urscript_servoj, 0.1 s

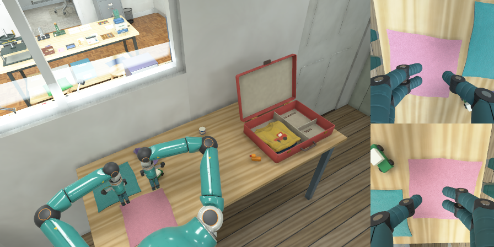R joints 134 63 -84 109 -66 88 75, 446 -100 207, 1 0 -100, -100 0 -1, 31, tips 0 -25 145, 12 24 147, -12 23 147. L joints 134 56 -83 106 -66 88 78, 444 64 203, 0 0 -100, 100 0 0, 31, tips 0 25 145, 12 -23 146, -12 -23 147. Torso joints 394. Base. Camera -380 29 1334, 68 -29 -67, -46 -88 -9
servoj([2.3394, 1.0925, -1.4668, 1.9079, -1.1579, 1.5443, 1.3067]) # right
rq_move(193) # right
set_thumb([0.000, -0.025, 0.145]) # right
set_index([0.012, 0.024, 0.147]) # right
set_middle([-0.012, 0.023, 0.147]) # right
servoj([2.3384, 0.9827, -1.4559, 1.8518, -1.1588, 1.5421, 1.3627]) # left
rq_move(193) # left
set_thumb([0.000, 0.025, 0.145]) # left
set_index([0.012, -0.023, 0.146]) # left
set_middle([-0.012, -0.023, 0.147]) # left
set_torso([0.394])
set_base([0.000, 0.000, 0.0000])

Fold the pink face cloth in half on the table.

servoj([2.2938, 1.1121, -1.4837, 1.9821, -1.2063, 1.4917, 1.3499]) # right
rq_move(160) # right
set_thumb([0.000, -0.033, 0.145]) # right
set_index([0.012, 0.032, 0.147]) # right
set_middle([-0.012, 0.031, 0.147]) # right
servoj([2.2922, 0.9995, -1.4729, 1.9205, -1.2077, 1.4927, 1.3859]) # left
rq_move(160) # left
set_thumb([0.000, 0.033, 0.145]) # left
set_index([0.012, -0.032, 0.146]) # left
set_middle([-0.012, -0.032, 0.147]) # left
